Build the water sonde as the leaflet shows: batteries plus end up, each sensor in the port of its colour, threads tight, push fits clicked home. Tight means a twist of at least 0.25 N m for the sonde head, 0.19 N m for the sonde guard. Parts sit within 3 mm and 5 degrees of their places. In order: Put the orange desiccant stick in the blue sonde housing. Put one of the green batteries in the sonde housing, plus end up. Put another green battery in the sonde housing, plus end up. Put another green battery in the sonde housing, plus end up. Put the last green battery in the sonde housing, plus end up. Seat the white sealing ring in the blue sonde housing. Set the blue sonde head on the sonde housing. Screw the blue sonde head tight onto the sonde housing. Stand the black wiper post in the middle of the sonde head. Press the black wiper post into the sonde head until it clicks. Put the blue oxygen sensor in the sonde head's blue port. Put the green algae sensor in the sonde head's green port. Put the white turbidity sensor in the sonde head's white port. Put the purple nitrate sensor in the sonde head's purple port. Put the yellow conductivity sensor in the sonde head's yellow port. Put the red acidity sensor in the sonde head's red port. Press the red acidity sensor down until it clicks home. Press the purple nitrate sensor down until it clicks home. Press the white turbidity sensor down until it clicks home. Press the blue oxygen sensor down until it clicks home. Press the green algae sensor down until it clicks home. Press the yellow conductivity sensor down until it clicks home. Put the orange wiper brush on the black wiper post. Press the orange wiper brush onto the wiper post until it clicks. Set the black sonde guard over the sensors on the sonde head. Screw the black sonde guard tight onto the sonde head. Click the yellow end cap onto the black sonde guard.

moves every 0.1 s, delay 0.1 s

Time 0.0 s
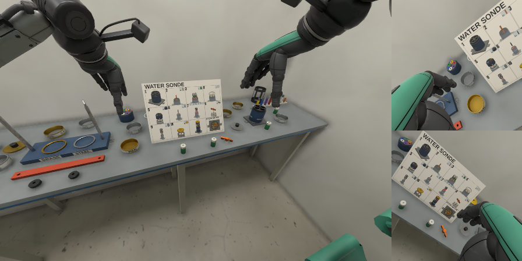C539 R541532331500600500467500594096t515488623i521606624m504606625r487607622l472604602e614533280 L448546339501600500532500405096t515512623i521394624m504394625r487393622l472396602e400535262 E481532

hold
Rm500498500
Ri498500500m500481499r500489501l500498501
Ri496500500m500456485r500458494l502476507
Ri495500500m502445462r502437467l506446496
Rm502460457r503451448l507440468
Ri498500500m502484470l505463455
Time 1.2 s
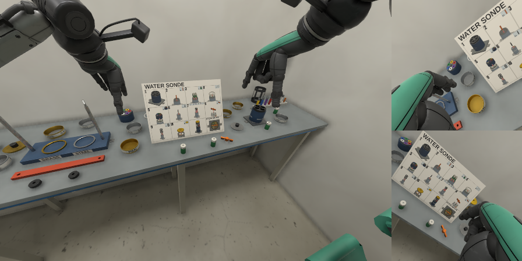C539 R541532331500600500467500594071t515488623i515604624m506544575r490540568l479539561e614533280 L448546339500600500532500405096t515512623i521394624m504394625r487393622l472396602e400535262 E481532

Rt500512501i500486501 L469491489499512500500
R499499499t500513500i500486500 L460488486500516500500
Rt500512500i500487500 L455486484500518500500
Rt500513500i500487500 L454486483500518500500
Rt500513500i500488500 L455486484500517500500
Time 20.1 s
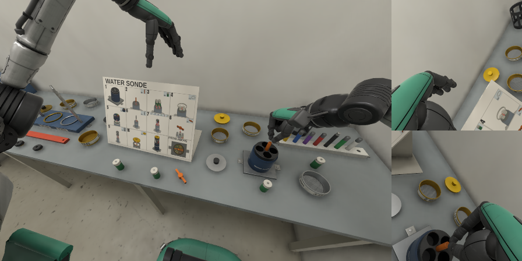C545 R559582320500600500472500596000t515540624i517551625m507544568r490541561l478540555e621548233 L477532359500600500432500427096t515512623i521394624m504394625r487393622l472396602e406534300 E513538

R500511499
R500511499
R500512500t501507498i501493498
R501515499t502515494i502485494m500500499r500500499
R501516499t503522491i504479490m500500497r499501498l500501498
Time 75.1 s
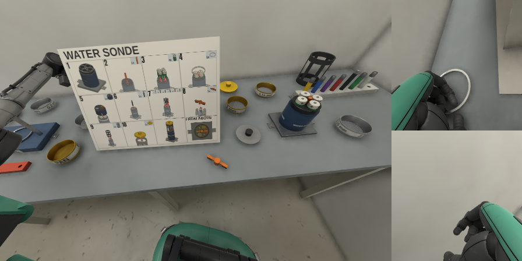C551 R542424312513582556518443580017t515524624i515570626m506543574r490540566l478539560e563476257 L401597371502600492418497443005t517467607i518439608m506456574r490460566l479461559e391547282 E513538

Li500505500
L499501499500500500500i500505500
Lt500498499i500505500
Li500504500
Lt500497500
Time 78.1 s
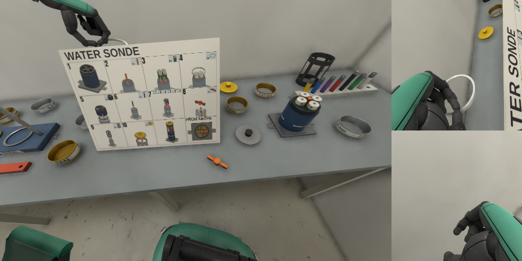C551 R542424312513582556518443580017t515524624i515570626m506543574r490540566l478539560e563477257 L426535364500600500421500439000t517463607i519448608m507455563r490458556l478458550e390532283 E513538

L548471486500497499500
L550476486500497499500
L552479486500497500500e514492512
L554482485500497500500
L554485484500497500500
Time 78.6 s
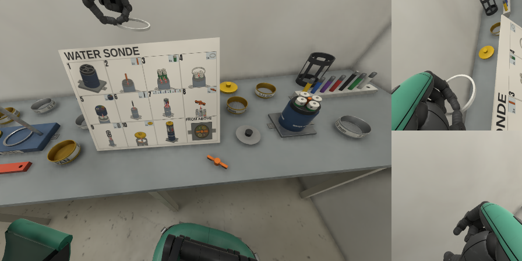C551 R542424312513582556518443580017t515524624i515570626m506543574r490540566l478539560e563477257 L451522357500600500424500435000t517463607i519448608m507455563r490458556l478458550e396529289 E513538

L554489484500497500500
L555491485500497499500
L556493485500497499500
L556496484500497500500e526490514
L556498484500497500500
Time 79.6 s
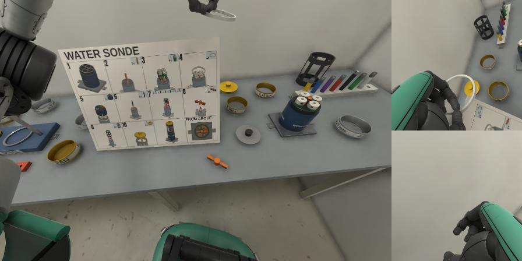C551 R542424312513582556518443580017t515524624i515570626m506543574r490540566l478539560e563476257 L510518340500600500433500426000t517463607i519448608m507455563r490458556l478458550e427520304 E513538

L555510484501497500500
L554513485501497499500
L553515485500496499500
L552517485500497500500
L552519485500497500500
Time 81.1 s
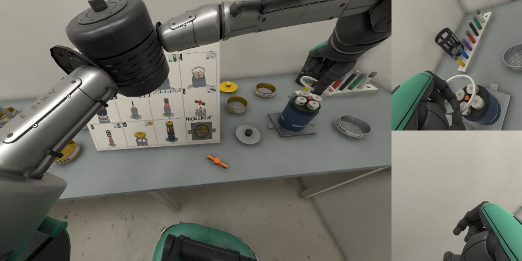C551 R542424312513582556518442580017t515524624i515570626m506543574r490540566l478539560e563477257 L574558321500600500444500417000t517463607i519448608m507455563r490458556l478458550e475519299 E513538

L500507500500500500500
hold
hold
L500500500498501498500
L500502501495501496500
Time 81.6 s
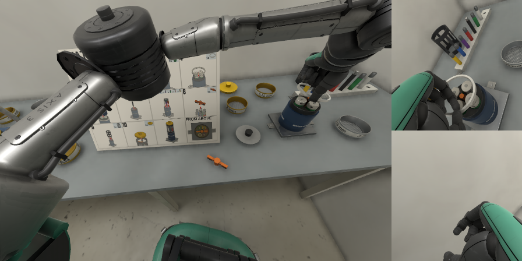C551 R542424312513582556518442580017t515524624i515570626m506543574r490540566l478539560e564477257 L575561321500600500443500418000t517463607i519448608m507455563r490458556l478458550e475520299 E513538

L499503502493502495500
L500503501493502495500e491502504
L500502500494502495500
L500502500496501496500e494499503
L500504500
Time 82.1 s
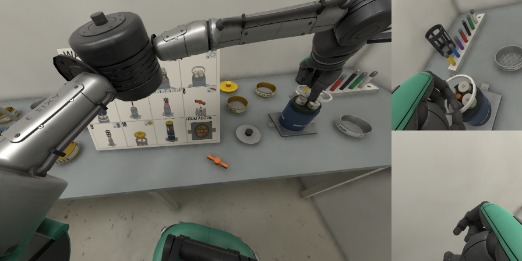C551 R542424312513582556519442580017t515524624i515570626m506543574r490540566l478539560e563477257 L575562321508599489441496419000t517463607i519448608m507455563r490458556l478458550e471521301 E513538

L500506499499500499500
R500499500 L499507498
L498507498
L498506499t501496498i501505496r500499500
L499506500
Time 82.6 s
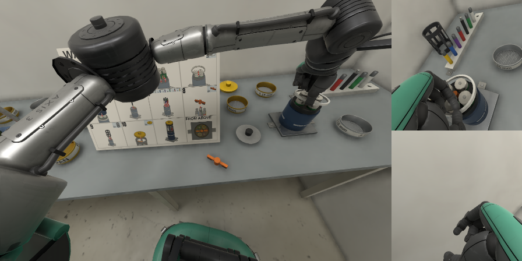C551 R542423312513582556518442580017t515524624i515570626m506543574r490540566l478539560e563476257 L574565320509599488441496420000t517463607i519448608m507455563r490458556l478458550e469523302 E513538

L501505501
L503504502
L502504501
L501504500
L499503499
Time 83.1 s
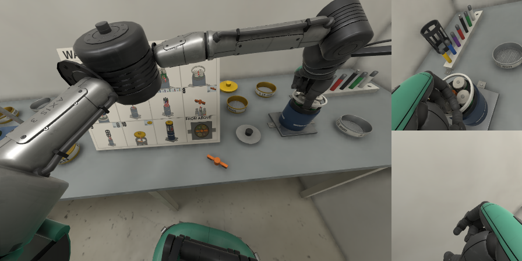C551 R542424312513582556518442580017t515524624i515570626m506543574r490540566l478539560e563476257 L575567321509599488441496420000t518463607i519449608m507455563r490457556l478458550e470524302 E513538

L498502498
L497501498
L498501498
L499501499
Lt501497499i501504498
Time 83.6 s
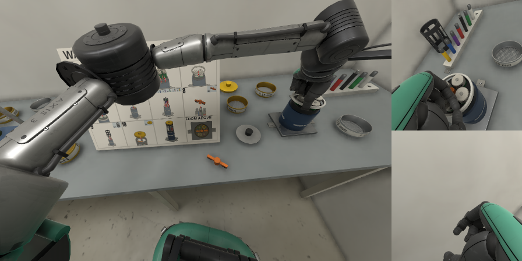C551 R542424312513582556518442580017t515524624i515570626m506543574r490540566l478539560e563476257 L575568320510599488441496420000t518463607i519449608m507455563r490457556l478458550e469524302 E513538

L500501500t500499499i500501499
L500501500500499501500t500501500i500499500
Lt500502500i500498500
L500499500500500500500t500502500i500497500
L502491502501501500500t500503500i499496501e502492498
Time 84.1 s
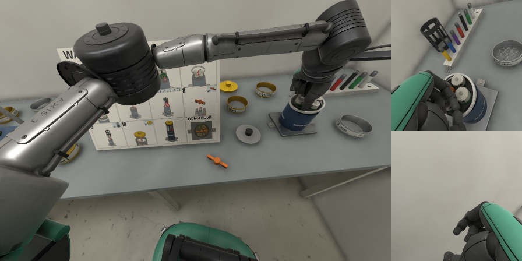C551 R542424312513582556518442580017t515524624i515570626m506543574r490540566l478539560e563476257 L575568320509599488441496419000t518464607i520448607m507455563r490457556l478458550e470524302 E513538

L505482505502501501500t500506501i499492501m500500502r500501501l500501501
L511478509505501504500t500504500i499492500m500501505r500500503l501503503
L515482512507500506500t500501500i499494500m500500506r500501504l500501504
L515485513508500506500m500500506r500501503l501501503
L511489511507500504500m499500506r500503504l501501505
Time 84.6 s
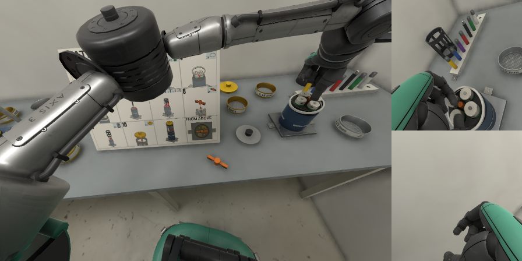C551 R542424312513582556518442580017t515524624i515570626m506543574r490540566l478539560e563477257 L579561325503600495441498420007t518468607i518438608m507456569r490458560l478460554e476520299 E513538

L506494506504500502500r500502504
Ll500500504
L500499500m500500501r500500502l500500502
Lr500500502
hold
Lt500503504i499496506m500500505
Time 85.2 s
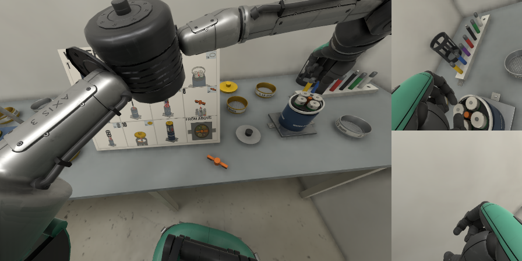C551 R542424312513582556518442580017t515524624i515570626m506543574r490540566l478539560e563477257 L581559327500600500440500420006t518468607i518437608m506456574r490460565l478461559e481518295 E513538

Lt500515514i499483515m499499521
Lt500529517i501469516m498478542
Lt499535512i503467509m498445544
Lt499529503i506477501m500446527
Lt498516498i506489498m502460507
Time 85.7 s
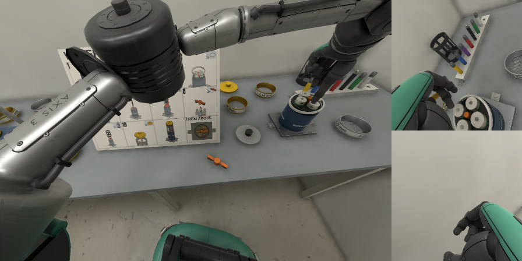C551 R542424312513582556518442580017t515524624i515570626m506543574r490540566l478539560e563477257 L581559327500600500440500420076t517502625i519401626m504420624r490460565l479461559e481518295 E513538

Lt498506498
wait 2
Lm500499500
hold
L500501499t500490501i500503500m500506500
L499503499500501500500t500484502i500509500m500512500
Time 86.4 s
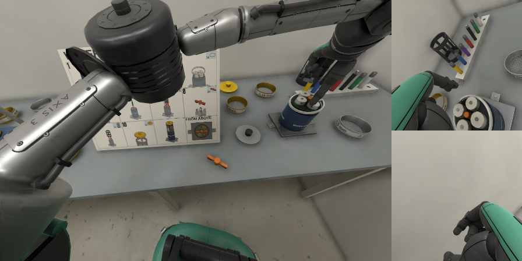C551 R542424312513582556518442580017t515524624i515570626m506543574r490540566l478539560e563477257 L581559327500600500440500420096t515512623i524398625m506394625r490460565l479461559e481518295 E513538

L499505499500502500500t500491501i500508499m500512500
L498505499500503500500t500494500i500506498m500510500
L498506499t500496500i500500499
L498506499500502500500t500498500i500501500m500501500
L499506498500502500500t500489501i500507501m500505500r500499499l500499499
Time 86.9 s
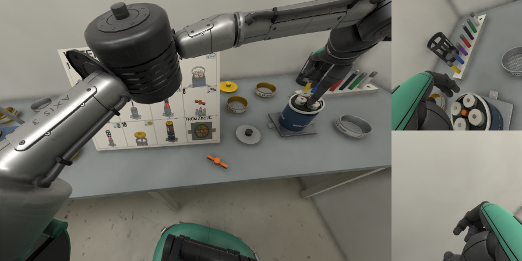C551 R542424312513582556518442580017t515524624i515570626m506543574r490540566l478539560e563477257 L581561327500600500438500422074t515497624i524408625m506409625r490460565l479461559e480519296 E513538

L499505498500503500500t500499500i500503500m500501500r500499501l501500500
L499505499r500500501l500500501
hold
L500501500
L500502499
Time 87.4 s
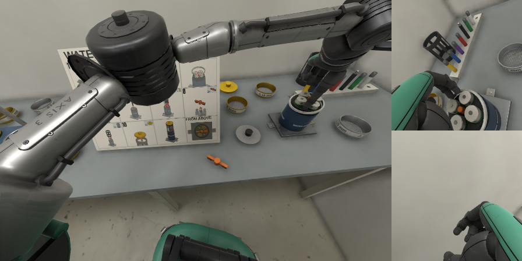C551 R542424312513582556518442580017t515524624i515570626m506543574r490540566l478539560e563477257 L580564326500600500435500424069t515495624i524411625m506411625r490460566l478461560e479521297 E513538

L500504499
L500505500
L501505502
L502505503
L503505503t500501500i500500501m500499500
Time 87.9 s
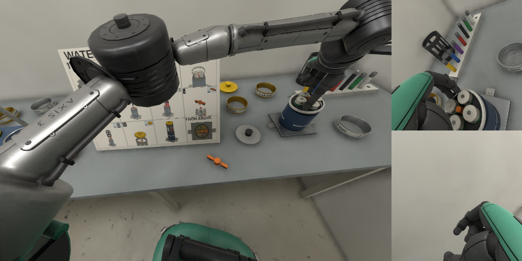C551 R542424312513582556518442580017t515524624i515570626m506543574r490540566l478539560e563477257 L580565326501600500435501424070t515495624i524410625m506411625r490460566l478461560e479522298 E513538

L502505502t500502500i500499500m500498500
L501506501i500497500
L501508501
L501509501
L500510500i501497500m500497501
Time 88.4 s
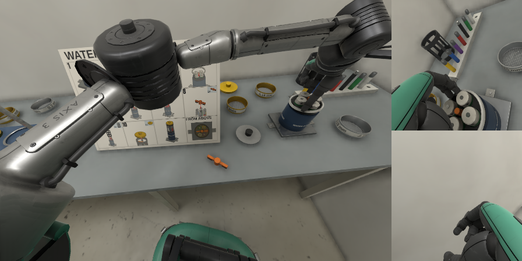C551 R542424312513582556518442580017t515524624i515570626m506543574r490540566l478539560e564477257 L581567327501600500436501424071t515497624i523411625m506411625r490460566l478461560e480523297 E513538

L500510500m500497501
L500511501m501496501
L500513501e501503500
L500515501t501497500i500498500e502503500
L500512500e502503500
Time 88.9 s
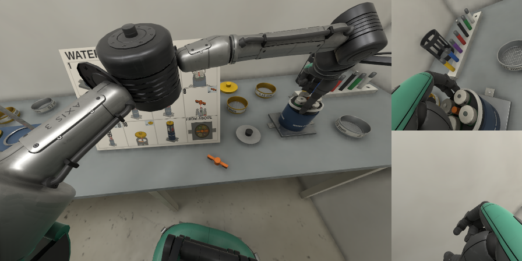C551 R542424312513582556518442580017t515524624i515570626m506543574r490540566l478539560e564477257 L581570328501600501436502424078t515500624i524407625m507406625r490460566l478461560e480524298 E513538

L500511499t500490501i499507501m500505500r500500499l501500499e502503499
L500507499t500490501i499508501m499508500r500499498l501500498
L499505499500501501500t500488501i499508501r500500497l501500497
Lt500487501m500508500r500500497
Lt500486501i499509501m500509500l500499498
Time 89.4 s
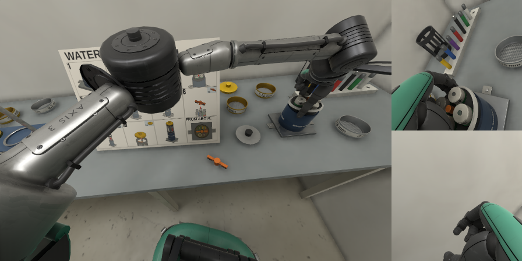C551 R542424312513582556518442579017t515524624i515570626m506543574r490540566l478539560e564477257 L581573328500600500435500424080t515499624i524405625m506404625r490460564l479461558e480525298 E513538

hold
L499504500i499508501r500499499
L500505500t500495500i500503500m500504500
Lt500501500i500499500m500499500r500500501l500501501
L500503500500499500500t500501500r500501501
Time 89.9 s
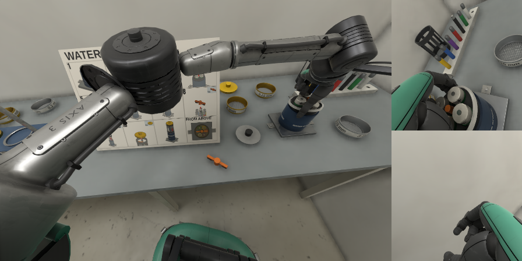C551 R542424312513582556518442580017t515524624i515570626m506543574r490540566l478539560e564477257 L582574328500600500435500424080t515500624i524405625m506405625r490459562l479460556e480525297 E513538

L500500500t500501500i500498500m500498500
L500499500t500502500i500498500m500498500
Lt500505500i500496500m500495500
Li500497500m500497500r500500502l501500501
Li499499500m500499500l501500502
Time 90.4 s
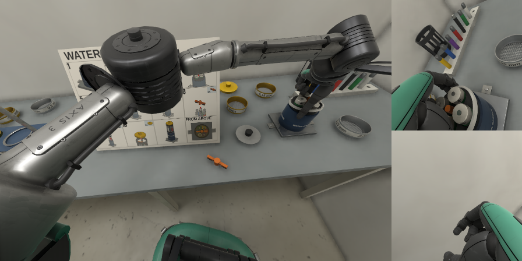C551 R542424312513582556518442580017t515524624i515570626m506543574r490540566l478539560e563477257 L581573327500600500436500423092t515506624i524400625m506399625r490460564l479461558e480525297 E513538

Lm500501500r500500503
L500499500l500500501
L500493500500501500500t500499501m500501500l500500501
L500484500
L499476500
L499474500
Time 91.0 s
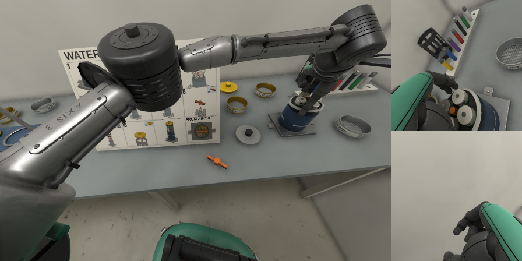C551 R542424312513582556518442580017t515524624i515570626m506543574r490540566l478539560e563477257 L581569327500600500435500424091t515506625i524400625m506400625r490460566l479461560e480524297 E513538

L500476500
L500481500
L500488500
hold
hold
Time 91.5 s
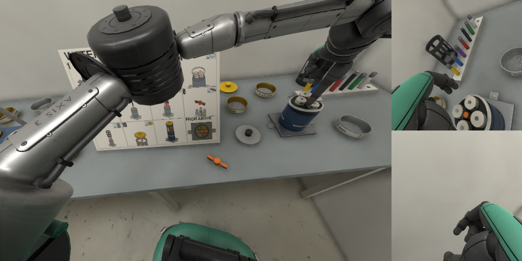C551 R542424312513582556518442580017t515524624i515570626m506543574r490540566l478539560e563477257 L581560328500600500435500424090t515506625i524400625m506400625r490460566l479461560e481520296 E513538

hold
Lt500497500i500506501m500504500
L500503500t500492500m500510500
L501505500t500491499i500505500m500505500
L501506500t500498499i500503500m500505500
L501506500t499498500i500503500m500503500
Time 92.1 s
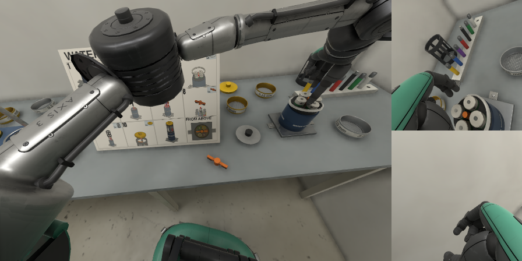C551 R542424312513582556518442580017t515524624i515570626m506543574r490540566l478539560e563477257 L582562328500600500435500424075t516497624i523407626m506408625r490460566l479461560e481520296 E513538

L500506501i501500500m500501500
L500506501t500487500i500504500m500504499r500499498l500500499
L500506501t500499500i500501500m500501500r500499500l500499500
L501506500t500492500i499505500m500505500r500500499
L501506500t500505500i500501500m500499501r500500501l500500501
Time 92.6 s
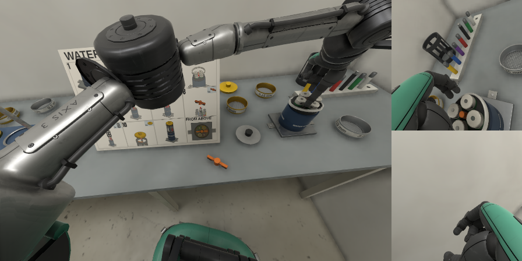C551 R542424312513582556518442580017t515524624i515570626m506543574r490540566l478539560e563477257 L582565328500600500435500424066t515492625i524410626m506412625r490459566l479461559e481522296 E513538

L500505500m500498500
L499505499e498499501
L498504498
L498503497t500503500i500498500m500498500
L498504498
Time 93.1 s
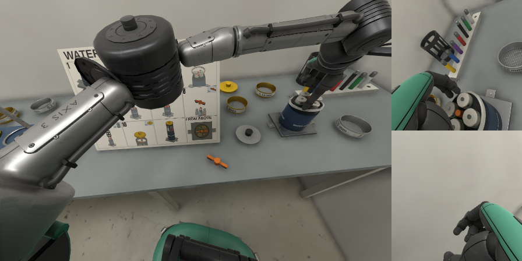C551 R542424312513582556518442580017t515524624i515570626m506543574r490540566l478539560e563477257 L581567328500600500435500424069t515495625i524411626m506410625r490460566l479461560e481522296 E513538

L499505499t500503499m500499500
L500506500t500502499
L500506500
L500507500t501499500
L500508500500500500500
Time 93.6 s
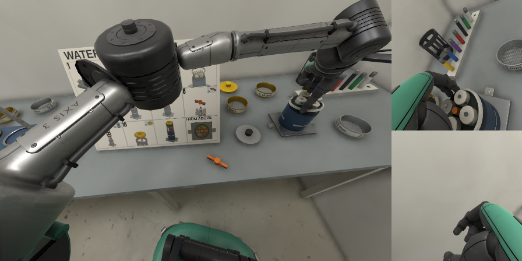C551 R542424312513582556518442580017t515524624i515570626m506543574r490540566l478539560e563477257 L581569327500600500435500424077t515500624i524408626m506408625r490460566l479461560e480523297 E513538

L500509499t501497500
L500511499t500497501i500502500m500502500
L500512500t500496501
L500513500i500505500
L499513499t500494500i500504500m500502501
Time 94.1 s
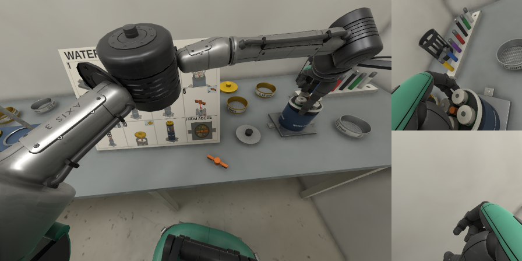C551 R542424312513582556518442580017t515524624i515570626m506543574r490540566l478539560e564477257 L582571328502600502435502424078t515500624i524407625m506408624r490460566l479461560e480524298 E513538

L499515499t500487501i499506501m500505502r500500498l500500498
L499515499t500481500i499509501m500509501r500500497l501500497
Lt500485500i499508501m500508501
Lt500489501i499507501m500506502r500500497l501499497
Lt500493501i500505501m500505502r500500497
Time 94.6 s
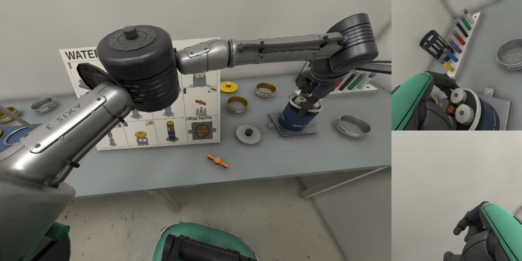C551 R542424312513582556518442579017t515524624i515570626m506543574r490540566l478539560e564477258 L582571328503600503435504424075t515497624i524407625m506407623r490460563l479461557e479525298 E513538

Lt500495501i500504501m501504502l500500498
L499512500t500497500i500502500m500502501r499500500l500501500
L500508500t500499500i500501500m500500501r500500502l500500501
L500504500t500500499i500499500m500499500
L500501500497499502500t500501500m500498501
L500500500t500502500i500498500m500497501
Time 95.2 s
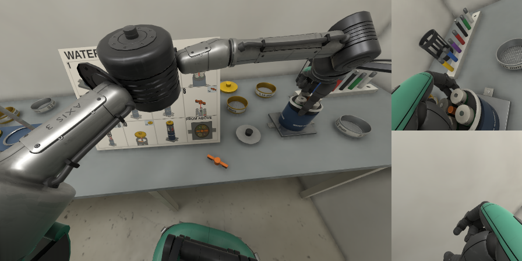C551 R542424312513582556518442580017t515524624i515570626m506543574r490540566l478539560e564477257 L582571328502600502435503424078t515499624i524405625m506407623r490460563l479460556e479524298 E513538

Lt500503500i499497500m500496500
Lt500507500i499495500m500493501r500500501l500500501
Lt500505500i500498500m500495501r500500502l500500502
Lm500498501
Lm500501501r500500502l500500502
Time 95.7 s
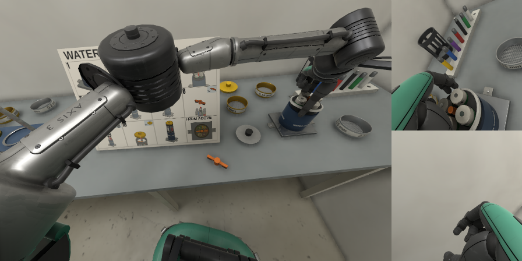C551 R542424312513582556518442580017t515524624i515570626m506543574r490540566l478539560e563476257 L581571327501600501436501423092t515506624i524400625m506399624r491460564l479460558e480524297 E513538

L500492500
L499480500500501500500
L499472500l500501501e501484498
L499472500
L500480499
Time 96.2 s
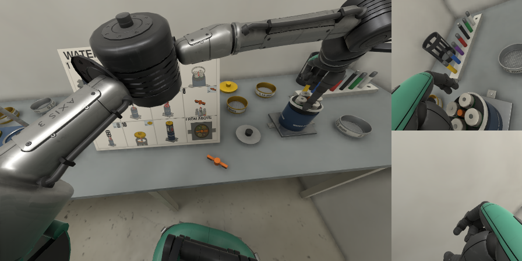C551 R542424312513582556518442580017t515524624i515570626m506543574r490540566l478539560e563476257 L581563327500600501435501424091t515506624i524401625m506400625r491460566l478461560e480521297 E513538

hold
hold
hold
Lt500498500i500502500m501501500
L500501500t500492500i500508500m501507500
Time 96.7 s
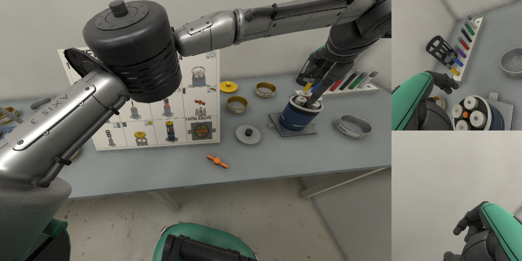C551 R542424312513582556518442580017t515524624i515570626m506543574r490540566l478539560e563477257 L581560327500600500435501424091t515506624i524401625m506400625r491460566l478461560e480519296 E513538

L500503501t500487500i500513500m500512500
L501505502t500488500i500512500m500512500
L501506502t500494500m500505500
L501506501t500496500m500505500
L500506501499500501500t500493500i500504500m500503500l501500499
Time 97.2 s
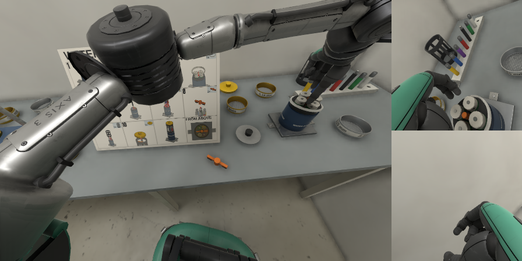C551 R542424312513582556518442580017t515524624i515570626m506543574r490540566l478539560e563476257 L582562328500600500435501424063t515492624i524415625m506413625r491460566l478461560e480520296 E513538

L501506501t500499500i500500501m500501500
L501505501i500499500m500501500
L501505501t500502500
L500503501500499500500
L500502500
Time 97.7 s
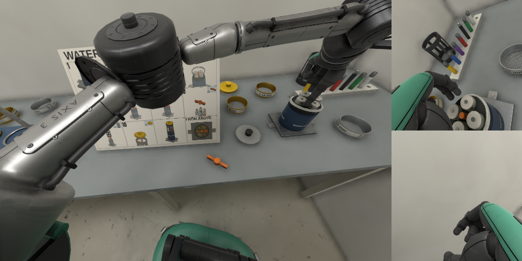C551 R542424312513582556518442580017t515524624i515570626m506543574r490540566l478539560e563477257 L582565329499600500435499424060t515490624i524416625m506416625r491460566l479461559e481521296 E513538

L500502500
L500504499t500501500m500499500
L500505499i500499500
L499503499
L498502498t500504500i500497500m500497500
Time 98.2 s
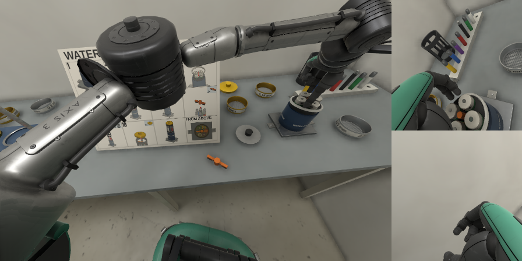C551 R542424312513582556518442580017t515524624i515570626m506543574r490540566l478539560e563477257 L582566329500600499436499423060t515490624i524415625m506415625r491460566l479461559e482522296 E513538

Lt500503500i500500501m500500501
L498501497t500509500i500496500m500496500
L497501497t500507500i500501500m500501500
L498503497t500514500i500496500m500496500
L498504498t499516500
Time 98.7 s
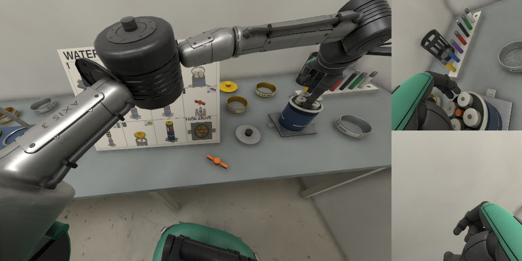C551 R542424312513582556518442580017t515524624i515570626m506543574r490540566l478539560e563477257 L581567328500600499436499423060t516487624i524413625m506413625r491460566l479461559e480522296 E513538

L499506498500501500500t499518499
L499505499
L500506500t500498500m500499500
L500508500t500494501
L500509500t500494501i499501500
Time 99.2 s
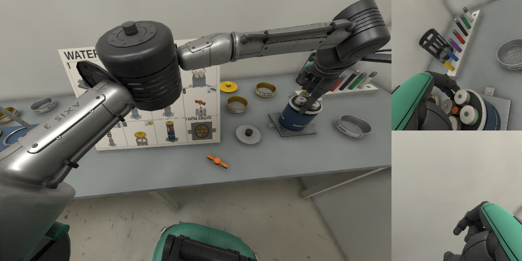C551 R542424312513582556518442580017t515524624i515570626m506543574r490540566l478539560e563477257 L581569328500600500435500424080t515502624i524408625m506408625r491460566l479461559e480523297 E513538

L499508499
L499508499t501481501i499509501m500509500r499500498l500499499
L500510500t502466498i499517500m500517498r499500497l500500497
L500512500t502459495i499522499m500522497
L500515500t502461496m500520498r500500497l501500497
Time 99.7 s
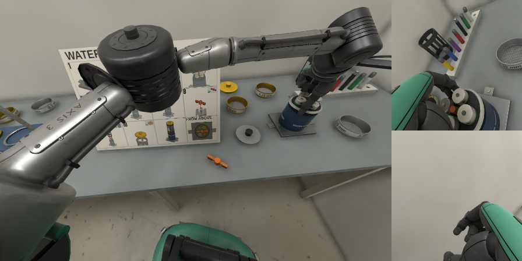C551 R542424312513582556518442579017t515524624i515570626m506543574r490540566l478539560e564477258 L582571328501600501435502424075t515499625i524409625m506408624r490460563l479461557e480525298 E513538

L500517500t502464497i499518500m500518499r500500497
L500518500t502470498i499514500m500514499l501499498
Lt501474499i499512500m500512500r500499497l500500498
L500518500497500503500t501476499i499511500m500511500l500500498
L502502502499500500500t501479500i499510501m500510501r500499497l500500498
